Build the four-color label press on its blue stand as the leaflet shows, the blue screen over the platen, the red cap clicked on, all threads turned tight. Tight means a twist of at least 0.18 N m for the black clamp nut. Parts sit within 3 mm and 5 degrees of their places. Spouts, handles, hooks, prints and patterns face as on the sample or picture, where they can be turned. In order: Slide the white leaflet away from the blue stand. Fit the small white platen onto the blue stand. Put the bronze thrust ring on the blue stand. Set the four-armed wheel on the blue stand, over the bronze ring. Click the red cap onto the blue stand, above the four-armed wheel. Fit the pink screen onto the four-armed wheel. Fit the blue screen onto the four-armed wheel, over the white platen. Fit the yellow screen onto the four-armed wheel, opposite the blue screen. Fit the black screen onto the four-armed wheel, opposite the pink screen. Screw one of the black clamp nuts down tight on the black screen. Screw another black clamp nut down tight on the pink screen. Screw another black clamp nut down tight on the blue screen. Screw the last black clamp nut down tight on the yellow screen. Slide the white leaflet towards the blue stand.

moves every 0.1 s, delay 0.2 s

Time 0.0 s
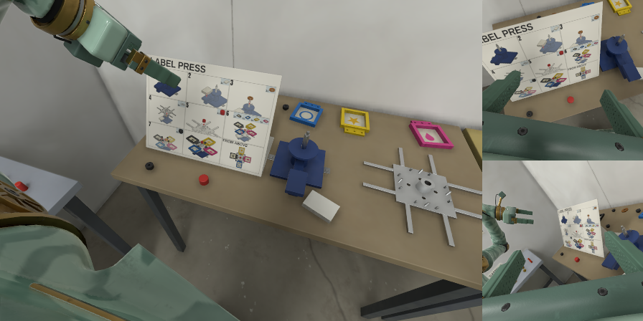C549 R562545282440507579575540553110e593602198 L460546346537574557569519430110e385552310 E532549

hold
L505497498
L512494495499498500500
L521490491497496501500
L529487487496495501500e494405485
L535485486496495500460e511402485
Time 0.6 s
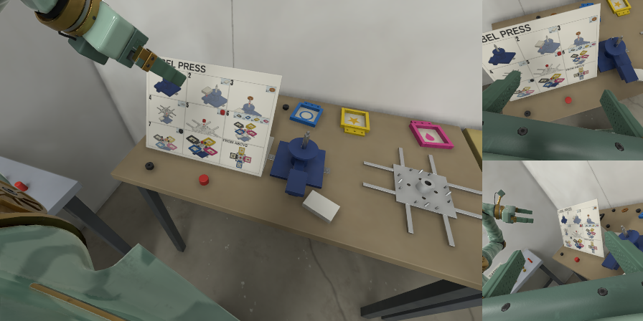C549 R562545282440507579575540553110e594602198 L463545345536575556570518431110e384546310 E532549

L546488485495494500460e534404492
L556493485493492500460e556407496
L562507489492491500460e570425504
L561523495492491499460e575453515
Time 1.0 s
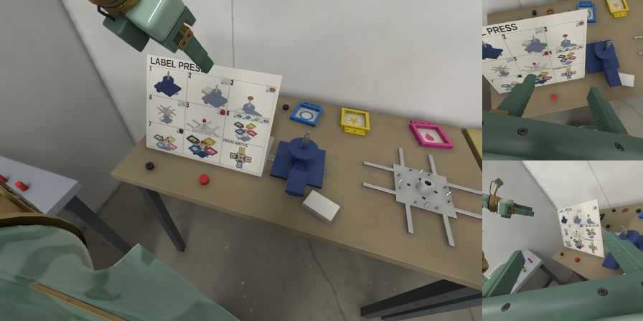C549 R562545282440507579575539553110e594602198 L480540339528579554577515438061e389504305 E532549

L552538505492492498468e565489533
R499499500 L541549513493493498500e553520548
L530557518495494498500e540540552
L523560521496495498500e530549546
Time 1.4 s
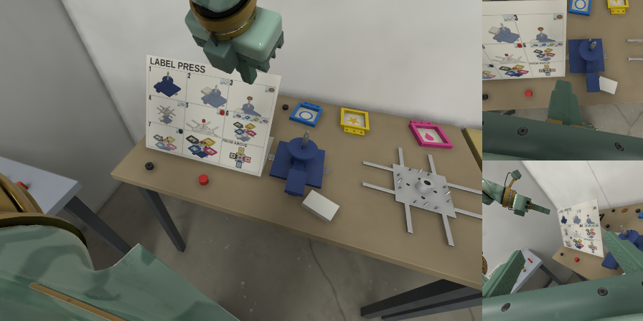C549 R562546282440507579575540553110e593602199 L503551339521585548585509448000e419482311 E532549

L519561522496496498500e525547536
L517561523497496499500e524543528
L516561523497496499500e525540522
L516561523497496498500e526539517
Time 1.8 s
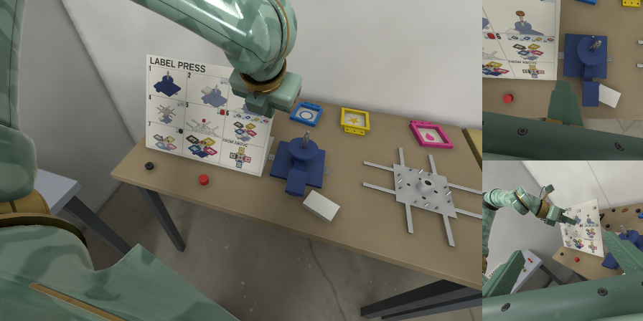C549 R562545282440507579575540553110e594602198 L513577348518588544589505454000e434500330 E532549

L515560522498496498500e525540514
L512553520498497499500e519537510
L506530512e511522505
L501509504500499499500
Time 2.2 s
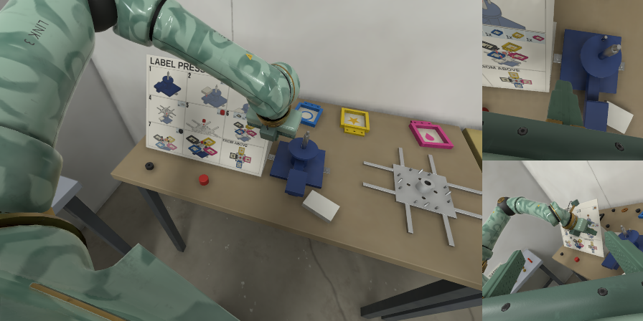C549 R562545282440507579575540553110e593602198 L519603357516590541591502460000e446517338 E532549

L499500500
L499500499500500499500
hold
hold
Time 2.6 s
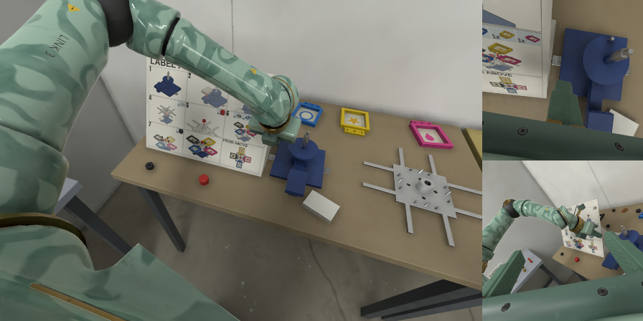C549 R562545282440507579575540553110e593602199 L520608360516590541592501461000e449522339 E532549

R500503500e506499494 L500503500e501503501
R500511500e514500486 L500511500e502510502
R501520500e520503480 L500520500e503516504
R501526502499500501500e525500474 L500526500499500501500e504520505
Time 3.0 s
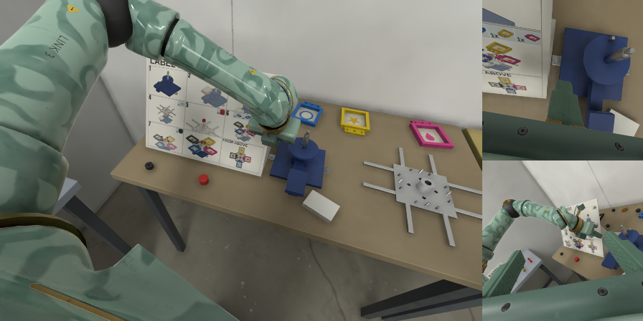C549 R562546282440507579575539553110e594601197 L520608359517590541592501460000e448522339 E532549

R503530504498500501500e516506481 L500526500e505520505
R503529504498500501500e505516493 L500522500500500500500e504517505
R502525504499500501500e502521501 L500518499e502515504
R502518504499500501500e505520506 L499512499e500512504
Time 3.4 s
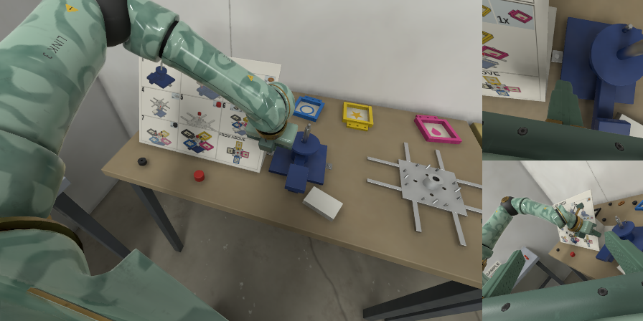C549 R561549280440509579574541552110e600593185 L518610356516590540592501460000e448521338 E532549

Re504511505 L499503500501500500500
hold
R498499498
hold
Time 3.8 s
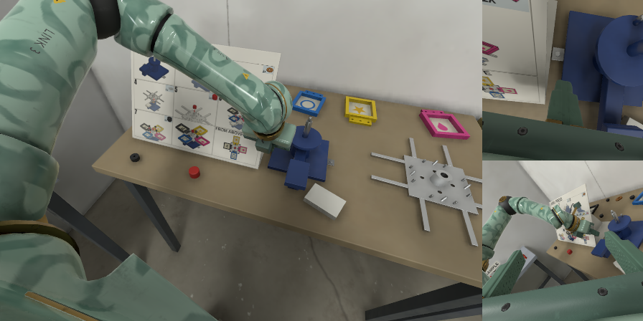C549 R560548279440509579574543552110e600594184 L517607354516590541592501460000e446519337 E532549

hold
L501499505500499499500
L502498509501499498500
L502497511502499498500
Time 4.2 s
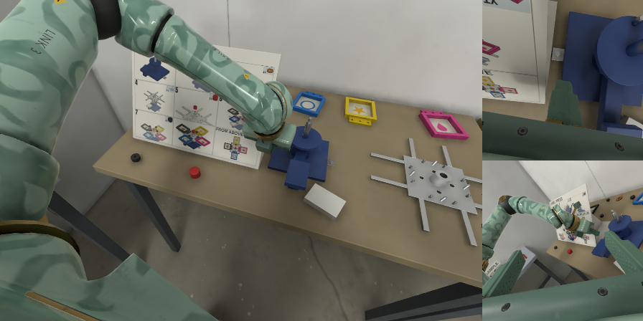C549 R560548279439509579574543552110e600594184 L517607354516590541592501460000e447519337 E532549

L500498511502499499500
L497498509501499499500
L493499505
L491499502
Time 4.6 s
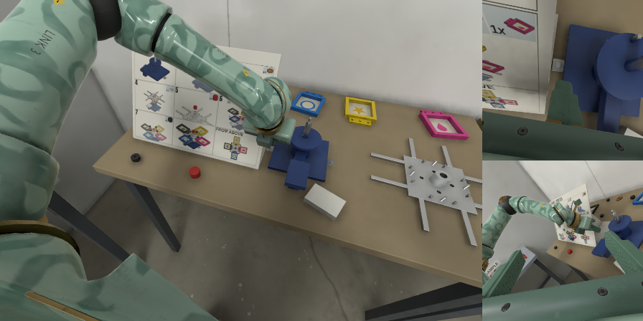C549 R560548279439509579574543552110e600594184 L517607359518588543592500462000e446519337 E532549

L489500501
L485500502501501500500
L482500503
L478500503500501500500e478504499
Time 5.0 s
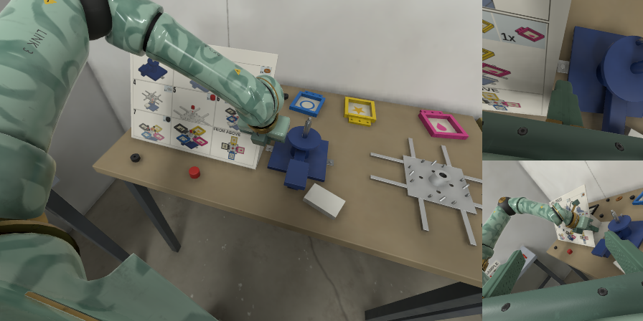C549 R560548279439509579574543552110e600594184 L514606360519588543592499462000e443519337 E532549

L476500502500502501500e475504498
Re501500500 L475501502500502500500e474504497
L474501503501502500500
L475501503501502501500e477500496
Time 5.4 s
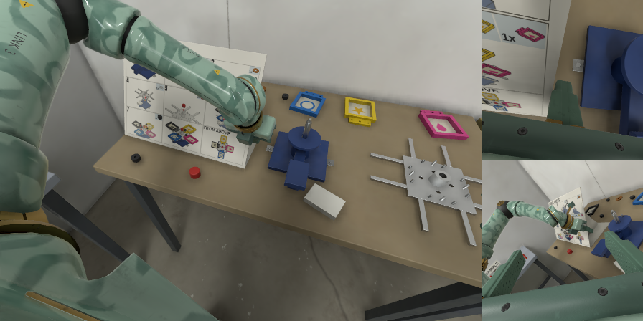C549 R561549279439509579574543552110e600594184 L506607361520588543591499459000e434521337 E532549

L474500503500502500500e480495493
L474500502500502500500
L474500503500502500500
L475502503500502500500
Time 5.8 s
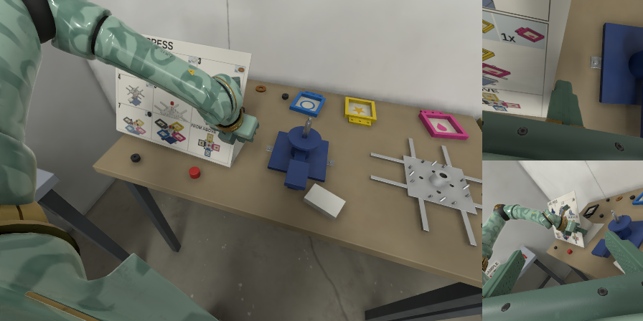C549 R560549279439509579574543552110e600594184 L496607361522588543590499456000e424520335 E532549

L476501503500502500500
L474501503501502500500
L474501503
L477501503500501501500e476509489
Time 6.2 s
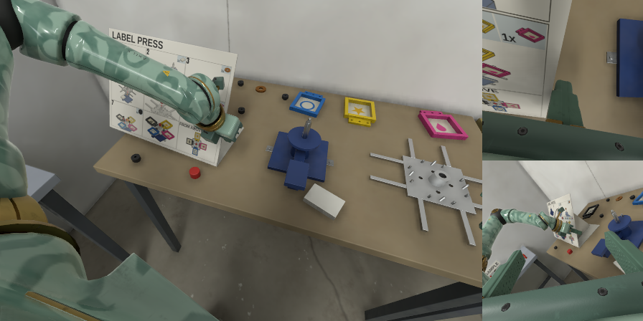C549 R560549279439509579574543552110e600594184 L487607362523588542588499452000e414521332 E532549

L480501503500501501500e480509490
L484501504500501500500
L489500503
L495500499
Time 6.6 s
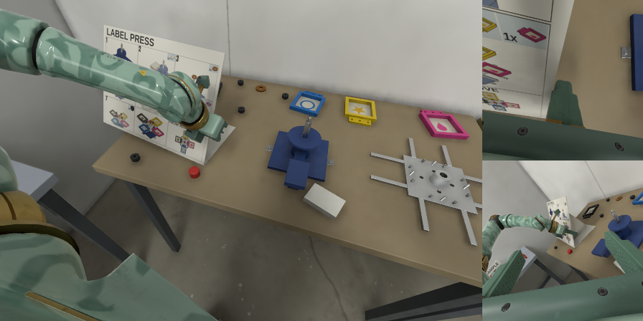C549 R560548279439509579574543552110e600594184 L479606362525588542587499450000e403524327 E532549

L501499497
L506497495
L507496494
L504497495
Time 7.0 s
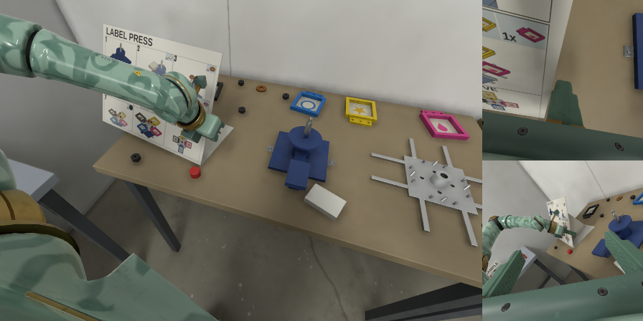C549 R560548279439509579574543552110e600594184 L479606362525587542587499450000e402524325 E532549

L501499498
hold
L500500500
R500501500 L500498499
R499506503498498498500 L498492497
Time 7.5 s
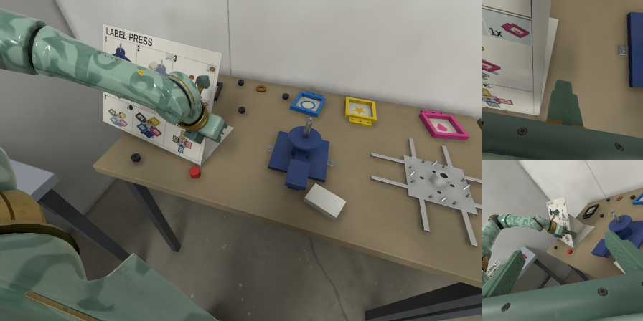C549 R560548279439509579574543552110e600594184 L480605360525587542587499450000e403523326 E532549

R497512508495496495500 L494484495500499500500
R494524515491494490500 L484477493500496501500
R492536522487492486474 L470473493499491501500
R491546528484489481500 L454476496499483501500e458527469
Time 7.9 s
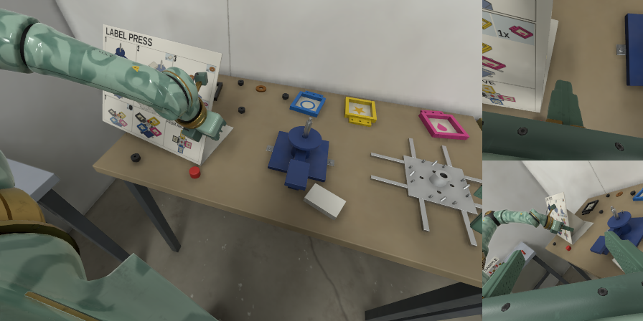C549 R560551281437514577574542553110e602592185 L479602359525587542587499451000e401522325 E532549

R490552531484487477500 L441483499498478501500
R491554533484487475500 L435487500497475501500
R492554533485487474500 L434487499497474501500e475563461
R494553532487487473500 L436487498498475501500e485550465
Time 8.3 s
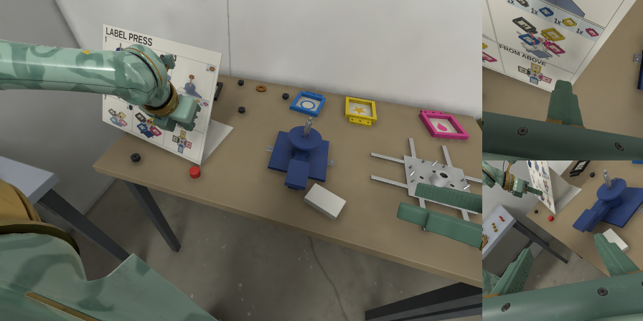C549 R556570292434545561575534556084e611583201 L461591358514588545596500471000e385533312 E532549

R495551532489487472500 L440488498498477501500
R495546530491488474500 L450490499498481501500
R496539527493490477500 L461492499498485501500
R497532521495492481500 L473494499499489501500
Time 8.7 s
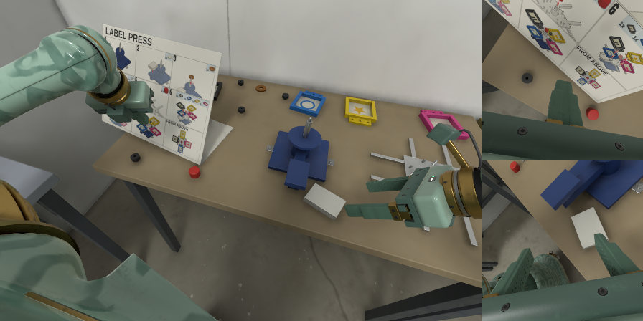C549 R553592307449578536573517566084e611574225 L435586357499590544600499505000e377556296 E532549

R498525517497493484500 L483496499499493501500
R499516512499495489500 L492498499
R499509507499497494500
R499504503500499497500
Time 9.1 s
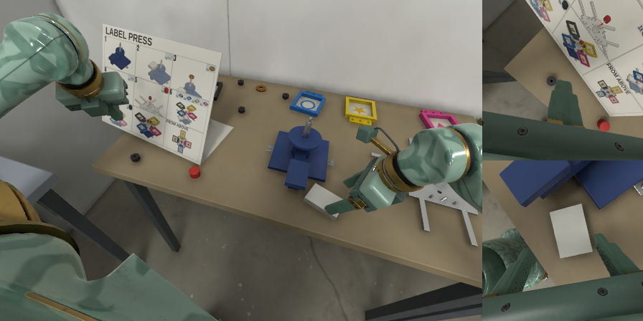C549 R552607316469592523566503575084e604567241 L423583357491591541598500521000e375559292 E532549

L500499500
hold
hold
R499506502500501501500
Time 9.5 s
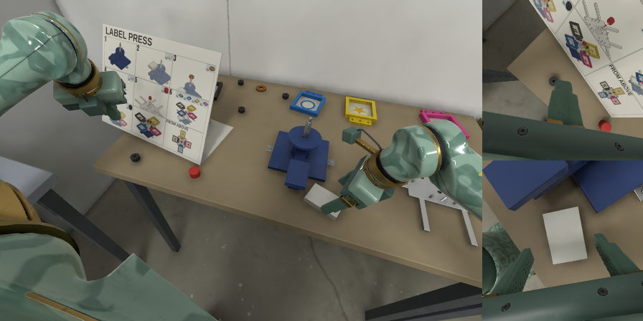C549 R552610318474594522564500576084e602566244 L422583357491591541598500522000e375559292 E532549

R498514504
R496520506500501500500e490514501
R495522506
R495518504
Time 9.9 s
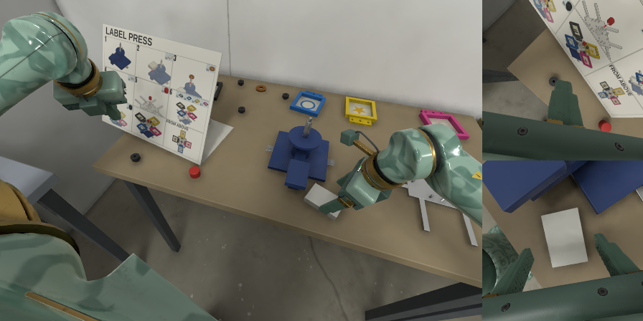C549 R551613319473594522565501576084e601568245 L422583357491591541598500522000e375559292 E532549

R497512503
R499506502
hold
hold
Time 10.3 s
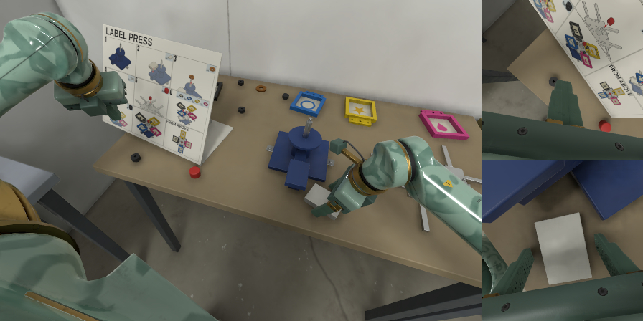C549 R549621321474594522566500576084e598573246 L422583357491591541598500522000e375559292 E532549

hold
R500499499
R500499499500500500466
hold
hold
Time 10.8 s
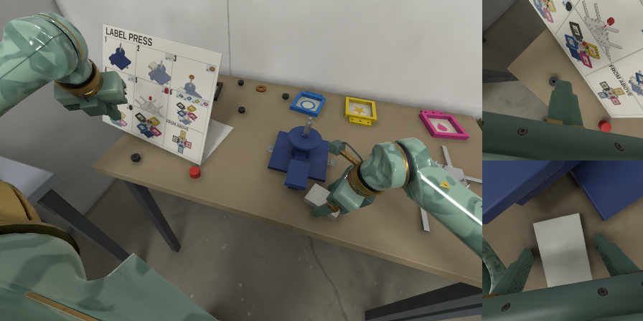C549 R549621322474594522566500575084e598573246 L422583357491591541598500522000e375559292 E532549

hold
R500498500
R500491500
R499482498500501500490
R499473489500502500500
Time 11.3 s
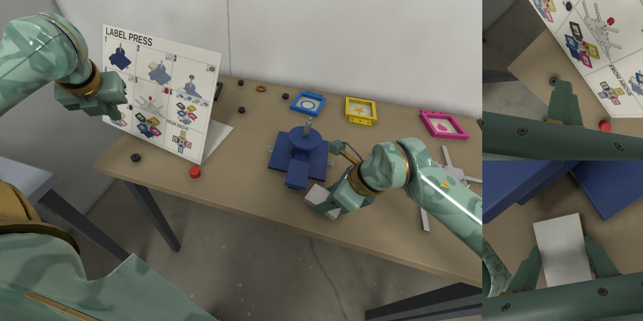C549 R549621322474594522566500575058e598573246 L422583357491591541598500522000e375559292 E532549

R499467477500504500500
R500469463500506500500
R499474452499508501500
R498477447499510501500
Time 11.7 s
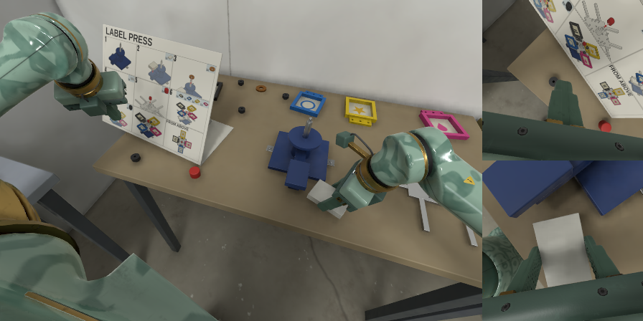C549 R549610317475594524568500573057e602569244 L422583357491591541598500522000e375559291 E532549

R498478447499511500500e517498474
R496480456499514500500
R494482468499518501500
R490486489499524501500e498490512
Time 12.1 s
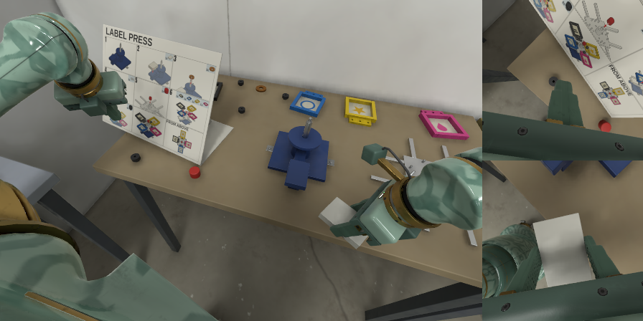C549 R548600296478594527578500563057e611567233 L422583357491591541598500522000e375559292 E532549

R487491510499529500500e491481529
R486496531499532500500e482475541
R485501545500532500500e475473545
R486504550501530500500e471474543
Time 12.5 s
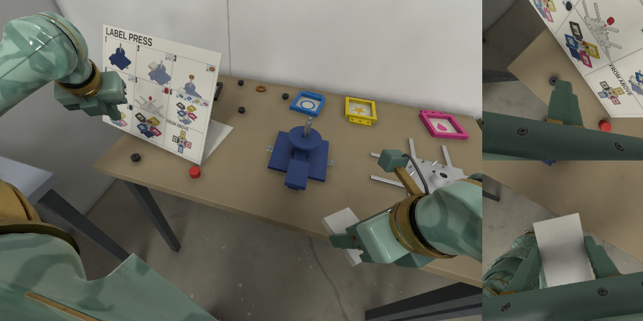C549 R544594291488594532595501533057e610562237 L422583357491591541598500522000e375559292 E532549

R488504548501527500500e469475538
R490503541501523500500e471478531
R492502532501518500500e475481523
R494501522501512500500e482486515
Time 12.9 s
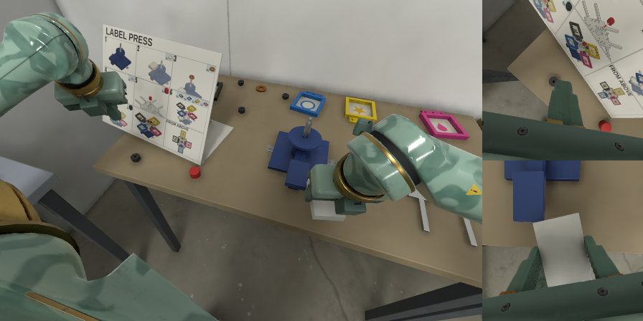C549 R539596311504594533599500488057e598551255 L422583357491591541598500522000e375559292 E532549

R497500513501507500500e489492508
R499500505e496497503
R499499501
hold
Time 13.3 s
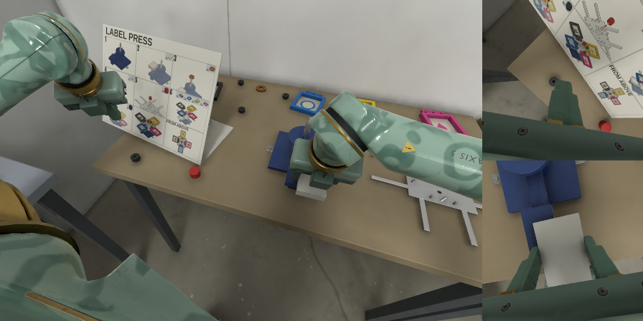C549 R536596321511594532595500468057e590545262 L422583357491591541598500522000e375559292 E532549

hold
R497500507e494495504
R493500514e488492508
R489501518e483495510
